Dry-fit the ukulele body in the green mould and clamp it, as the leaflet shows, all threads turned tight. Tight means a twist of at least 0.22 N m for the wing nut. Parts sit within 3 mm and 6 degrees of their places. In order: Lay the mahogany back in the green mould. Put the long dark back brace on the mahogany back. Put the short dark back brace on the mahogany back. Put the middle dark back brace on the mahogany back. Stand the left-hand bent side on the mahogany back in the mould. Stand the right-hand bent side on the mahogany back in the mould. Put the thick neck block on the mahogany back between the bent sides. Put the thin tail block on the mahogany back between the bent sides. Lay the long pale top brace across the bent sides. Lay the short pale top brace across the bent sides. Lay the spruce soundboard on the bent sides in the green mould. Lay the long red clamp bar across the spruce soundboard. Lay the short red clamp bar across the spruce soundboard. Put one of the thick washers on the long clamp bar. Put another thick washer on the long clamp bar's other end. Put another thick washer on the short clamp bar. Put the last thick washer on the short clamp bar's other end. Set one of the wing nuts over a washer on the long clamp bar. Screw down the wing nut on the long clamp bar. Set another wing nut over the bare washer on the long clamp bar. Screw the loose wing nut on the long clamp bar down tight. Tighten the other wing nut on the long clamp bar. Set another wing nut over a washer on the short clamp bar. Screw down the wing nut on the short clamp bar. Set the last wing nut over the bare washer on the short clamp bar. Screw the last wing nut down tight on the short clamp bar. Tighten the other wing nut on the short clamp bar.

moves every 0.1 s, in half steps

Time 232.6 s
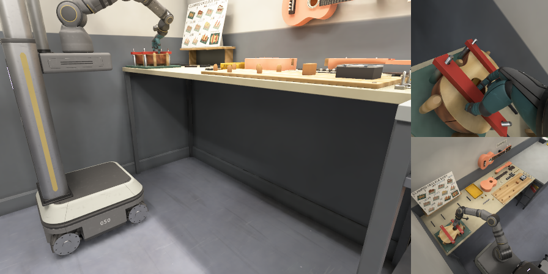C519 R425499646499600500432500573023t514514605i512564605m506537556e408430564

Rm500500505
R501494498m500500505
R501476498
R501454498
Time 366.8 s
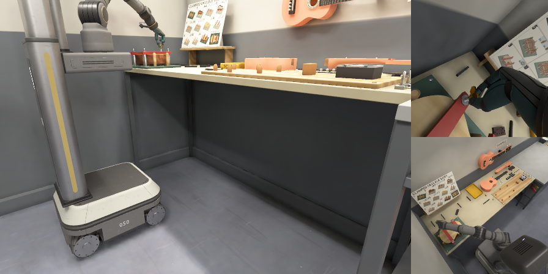C519 R425488685502600499572499570004t513528604i513550606m505538552e381420594

R502508497
R504514498
R503518499
R503516499
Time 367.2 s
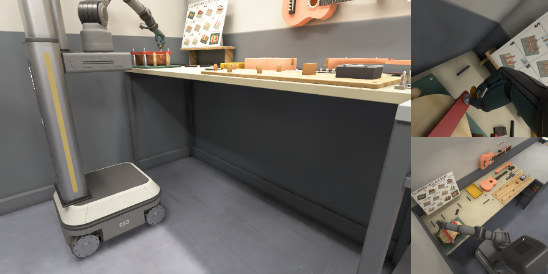C519 R425490685502600499572499570004t513528604i513550606m505538552e381420594

hold
R501506498
hold
R501500498
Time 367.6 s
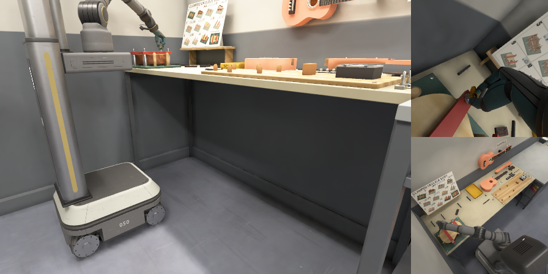C519 R425492685502600499572499570004t513528604i513550606m505538552e381421594

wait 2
R501502498
R501506498
R501510498501500498500
R501512498499502497500
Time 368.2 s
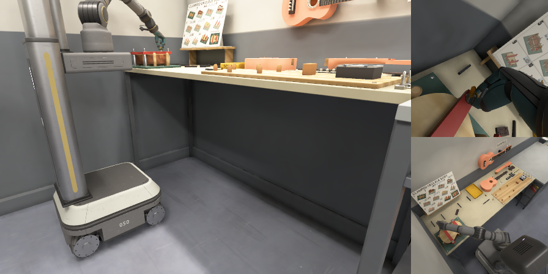C519 R425493685502600499572499570004t513528604i513550606m505538552e381421595

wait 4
Rt500507498i501493498
Rt501500500i500499500
Rt500499500i500501500
Rt500498500i500501500
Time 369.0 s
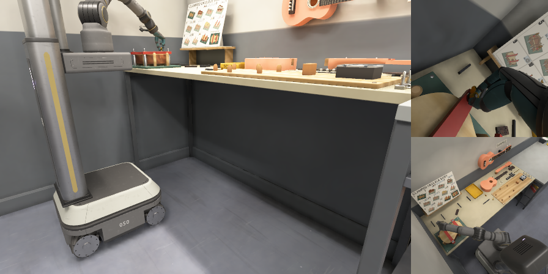C519 R425493685503600499572498569006t513527605i513551606m505538552e381422595

Rt500498500i500502500
Rt500497500i500502500
Rt500492500i500509499m500499504
Rt500487500i500513499m500500504
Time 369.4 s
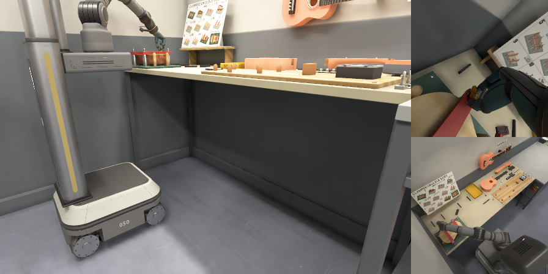C519 R425494685503600499572498569011t513523605i513555606m505538553e381422595

Rt500490500m500499506
Rm500499506
Rm500500505
Rm500500503
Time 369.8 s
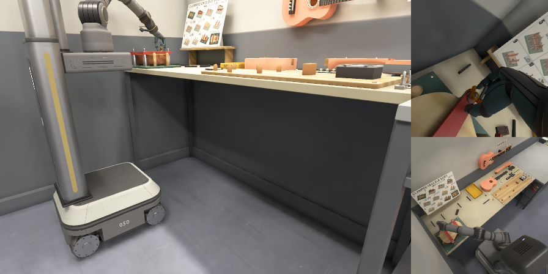C519 R425494685503600499572498569025t513513605i513566605m505537561e381422595

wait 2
Rm500500501
hold
R503496495501500503500
R504488490501500506500
R502484478503500507500
